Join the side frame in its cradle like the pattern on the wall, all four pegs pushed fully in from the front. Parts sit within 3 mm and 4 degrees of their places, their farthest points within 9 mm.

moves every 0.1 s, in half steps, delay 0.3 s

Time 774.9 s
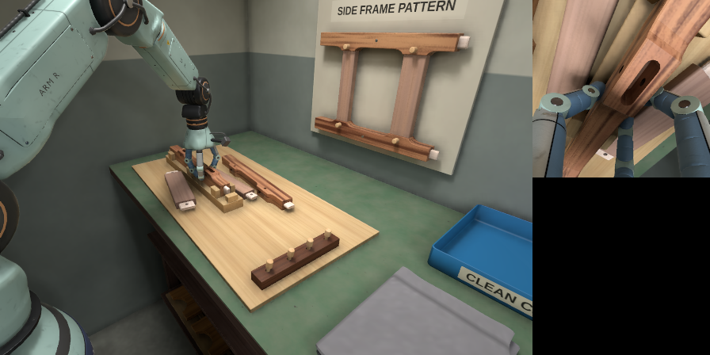C526 R452599462501600499422500437028t500473650i516514645m490513646e434487393

hold
Rt500538480i489477489m512473486
hold
Ri490476489m511473486
R496498504501496501500
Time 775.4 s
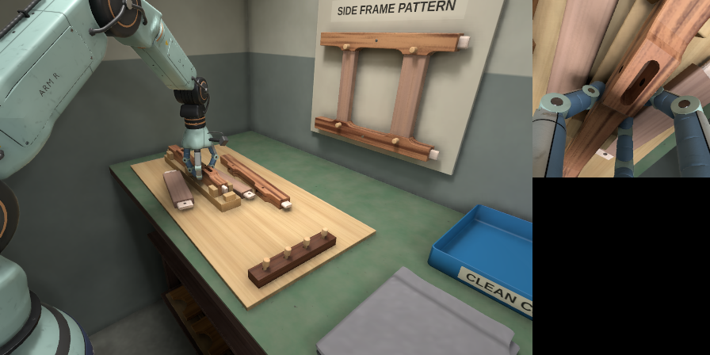C526 R451599463501600499422500437028t500472650i516514645m489513646e434488394

R493498507501494501500
R488498511500492500500
R481498515500490500500
R475498518501490501500
R474498519501490501500
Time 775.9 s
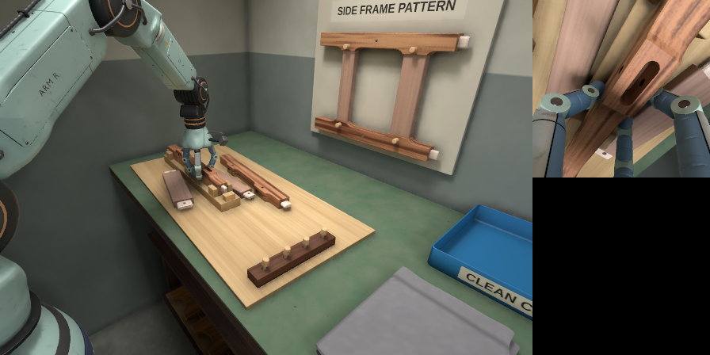C526 R450599463500600499423500436028t500472650i516514645m489512646e434488394

R480498516i492476490m512475487
R488498511501498501500
R496498504501504501500
hold
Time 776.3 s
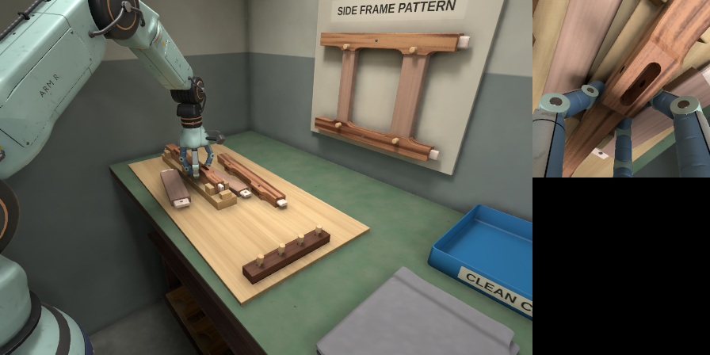C526 R447599465501600499426500433028t500471650i515513645m488511646e432489395

R497498503500500500500
hold
hold
R500498500t500523491i493490496m510490494
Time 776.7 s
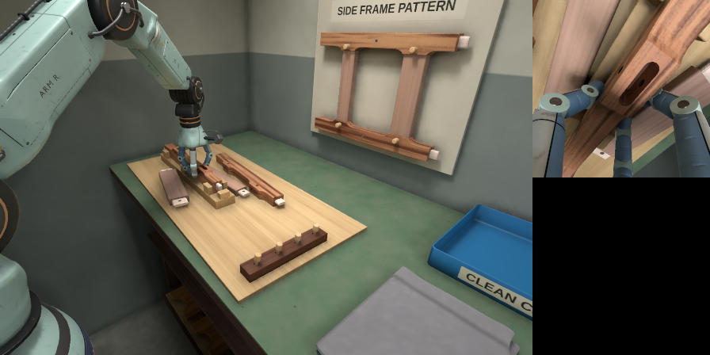C526 R446599466500600500425500434028t500471650i515513645m488511646e432489395

R500500500500500500500t500502500i500499500m501499500
Rt500498500i502501500m498501500
Rt500496500i504501500m496501500
Rt500493498i510503500m489504499
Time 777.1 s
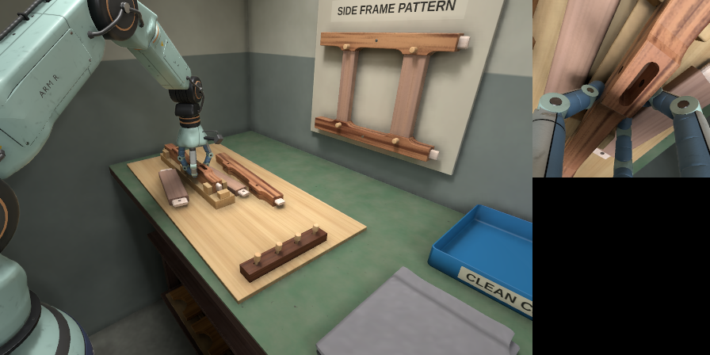C526 R446599467501600500424500435028t500471650i515514645m488512646e432489395

Rt500484496i524509501m475510499
Rt500477497i533514501m469514500
Rt500471498i535517501m466516500
Rt500477499m475513500
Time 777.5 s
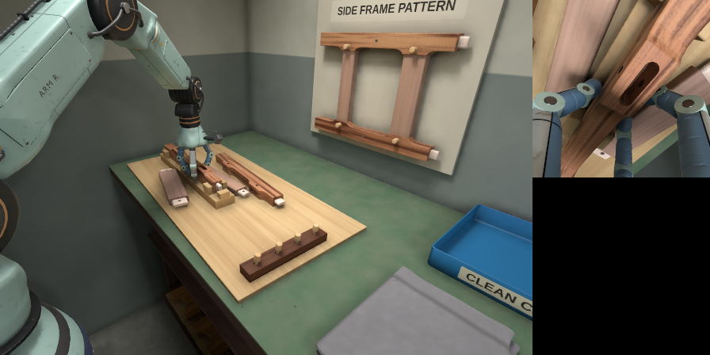C526 R446599467501600500424500435041t500465649i521516645m481515646e432489395

Rt500487499i512506499
hold
Rt500499500i501500500
hold
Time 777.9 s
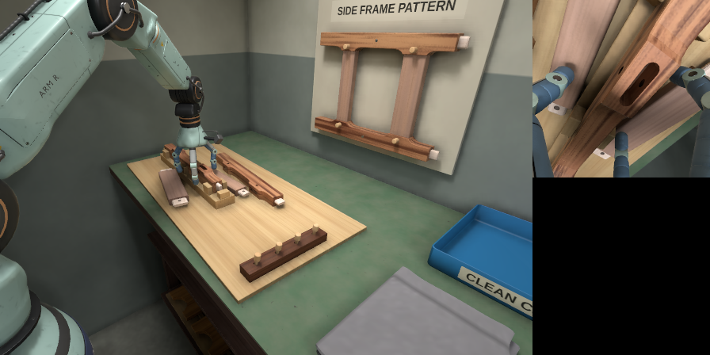C526 R446599467501600499424500435115t500434647i557533647m445532647e432489395

Rm499500500
R500496500
R500484500
R500470500
